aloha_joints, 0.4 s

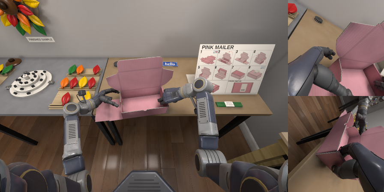R joints 15 26 -11 83 46 -92 -102, 524 -131 842, 42 6 -91, -15 99 0, 11, tips 15 45 123, 23 71 125, 7 71 125, -10 42 59, -21 40 54. L joints 31 12 -11 82 69 -67 7, 532 152 868, 9 -94 -34, -98 -15 13, 96, tips 31 28 115, 22 -109 122, 4 -105 125, -10 -37 59, -22 -37 54. Torso joints 579. Base. Head 0 52. Camera 109 0 1433, 61 0 -79, 0 -100 0
[0.535, 0.210, -0.197, 1.428, 1.196, -1.174, 0.127, 1.00, 0.031, 0.028, 0.115, 0.022, -0.109, 0.122, 0.004, -0.105, 0.125, -0.010, -0.037, 0.059, -0.022, -0.037, 0.054, 0.257, 0.455, -0.200, 1.457, 0.806, -1.607, -1.780, 0.11, 0.015, 0.045, 0.123, 0.023, 0.071, 0.125, 0.007, 0.071, 0.125, -0.010, 0.042, 0.059, -0.021, 0.040, 0.054, 0.579, 0.000, 0.000, 0.000, 0.001, 0.909]

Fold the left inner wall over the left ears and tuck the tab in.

[0.620, 0.152, -0.165, 1.549, 1.145, -1.302, -0.120, 1.00, 0.031, 0.028, 0.115, 0.022, -0.109, 0.122, 0.004, -0.105, 0.125, -0.010, -0.037, 0.058, -0.022, -0.037, 0.055, 0.261, 0.457, -0.198, 1.453, 0.807, -1.608, -1.784, 0.36, 0.015, 0.026, 0.124, 0.023, 0.076, 0.125, 0.007, 0.074, 0.125, -0.010, 0.042, 0.061, -0.021, 0.038, 0.057, 0.578, 0.000, 0.000, 0.000, 0.002, 0.909]
